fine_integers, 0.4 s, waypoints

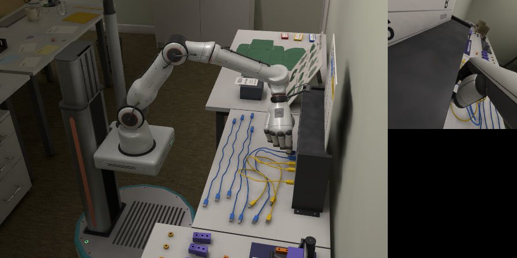R 734 -54 96, 22 0 -98, -1 -100 0, 5, tips 19 47 176, 22 84 177, 9 64 89, -14 60 80, -31 60 72. Base. Camera 744 -1514 1144, -22 81 -55, 97 24 -3
73374,-5437,9615,31198,-183,3469,527,1922,4717,17625,2237,8379,17729,927,6371,8857,-1414,6047,7990,-3131,5965,7230,0,0,0

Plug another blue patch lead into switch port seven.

71996,-5388,9222,30629,64,6893,452,2125,4919,17723,2213,8520,17876,827,6171,10557,-1314,5747,9390,-3031,5565,8430,-14,-4,-1
